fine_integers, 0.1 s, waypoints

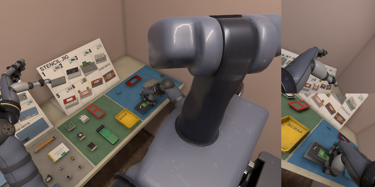R 443 -373 19, 2 0 -100, 100 -6 2, 16, tips 17 25 107, 17 68 108, 6 44 74, -10 42 63, -21 39 59. L 587 74 441, 18 -98 -9, -95 -15 -29, 96, tips 15 12 123, 21 -106 124, 4 -106 125, -13 -107 122, -28 -104 102. Base. Camera -1 225 824, 46 -55 -70, -77 -64 0
44302,-37268,1901,22769,21455,169,1579,1682,2524,10690,1705,6847,10813,635,4359,7364,-1000,4177,6333,-2131,3881,5855,58656,7430,44099,12728,-14220,14917,9600,1504,1197,12309,2112,-10565,12424,396,-10619,12530,-1256,-10690,12154,-2814,-10437,10222,0,0,0

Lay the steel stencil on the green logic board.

44315,-37274,2788,22706,21511,155,1592,1680,2617,10689,1723,6804,10820,636,4309,7338,-1002,4184,6475,-2112,3917,5843,58659,7413,44102,12726,-14220,14919,9600,1503,1195,12310,2112,-10562,12425,396,-10616,12531,-1257,-10692,12153,-2814,-10436,10223,-3,-1,-4
